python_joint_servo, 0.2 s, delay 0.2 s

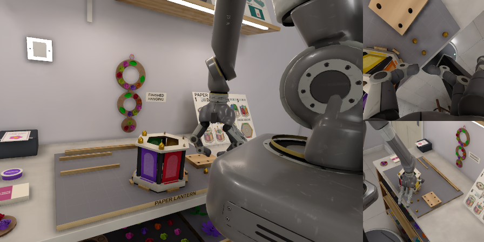R joints -5 20 -42 139 14 35 96, 331 -200 104, -5 -1 -100, -95 -32 5, 18, tips 0 -21 158, 30 125 157, 0 20 160, -30 124 157. Torso joints 767. Base. Camera 38 386 351, 58 -78 -21, -78 -61 10
arm.servo_j([-0.085, 0.350, -0.739, 2.424, 0.238, 0.609, 1.681])
arm.gripper.move(0.018)
arm.move_thumb(0.000, -0.021, 0.158)
arm.move_index(0.030, 0.125, 0.157)
arm.move_middle(0.000, 0.020, 0.160)
arm.move_ring(-0.030, 0.124, 0.157)
torso.move(0.767)
base.move(0.000, 0.000, 0.000)

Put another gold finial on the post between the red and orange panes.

arm.servo_j([0.095, 0.478, -0.573, 2.426, 0.466, 0.456, 1.531])
arm.move_thumb(0.000, -0.022, 0.158)
